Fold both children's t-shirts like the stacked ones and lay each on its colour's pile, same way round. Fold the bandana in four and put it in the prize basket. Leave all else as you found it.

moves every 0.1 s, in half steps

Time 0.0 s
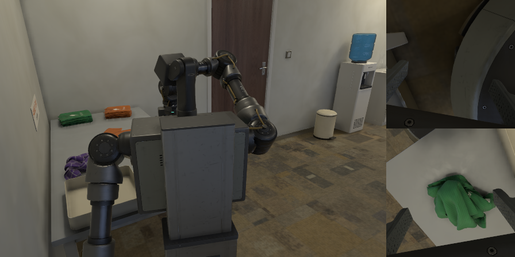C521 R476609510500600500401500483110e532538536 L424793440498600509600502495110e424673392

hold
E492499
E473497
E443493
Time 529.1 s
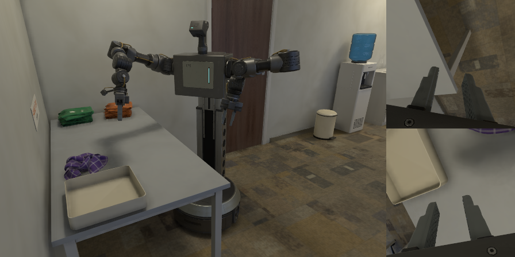C521 R408607559499591458474540588033e389528648 L545619571476595481597522489033e616540572

R496500502 B500500558
L498500501 B500500551
B500500545
B500500538
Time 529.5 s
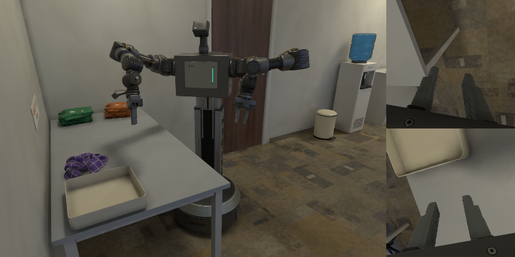C521 R429607544505591458461540583033e398528628 L563620576479595478597522503033e634540588

R499498502 B500500530
L498498500 B500500523
B500500515
R496500501 L496498499
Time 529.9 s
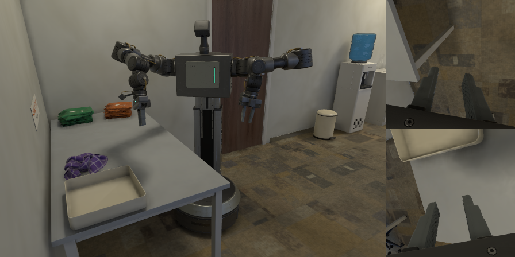C521 R438607539508591459456540580033e403528620 L570619579480595476597522509033e642540596

B503500496
R496502501 B508500485
B515499472
R495504497 L497502497 B521499461
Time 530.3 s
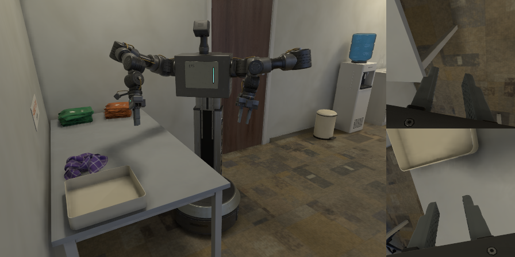C521 R431606540506591458459541582033e399528622 L564619574479595477597523505033e637540589

R493504498 L495502495 B527499452
B532498443
R496500501 L496500499 B536498434
R496500501 B539497428
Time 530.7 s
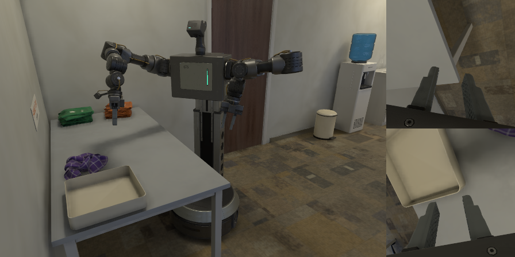C521 R403607544499591458473540587033e385528630 L540620556476595481597522490033e614540559

R496500502 B542497423
R496502500500502500500 B544497419
B545496419
L498500501500502500500 B544496419
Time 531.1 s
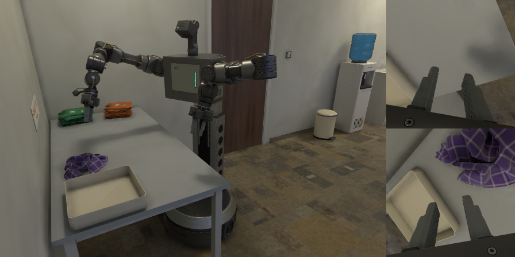C521 R360607561488591460498540591033e367528646 L496620537472595488591522465033e574540524

B543497422
B542497426
B538497431
L503498500 B534497436
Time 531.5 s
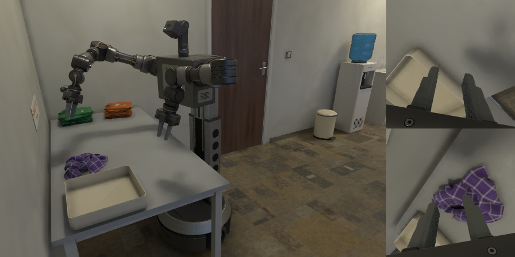C521 R333607579481591463515540590033e355528665 L461620531470595494582522448033e529540501

B529498447
R503498502 B524498458
R506496499 B519499467
L506500499500498500500 B512499478
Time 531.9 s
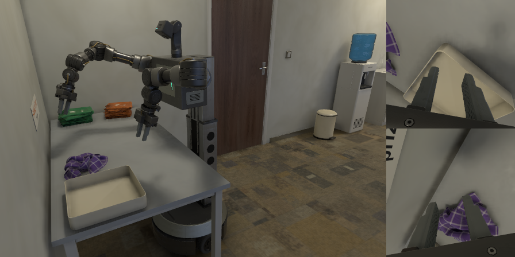C521 R316607596476591465527541587033e349528677 L437619530470595498574522437033e500540491

R504498498 L506500499 B506499490
R507498497500498500500
R506496499
hold
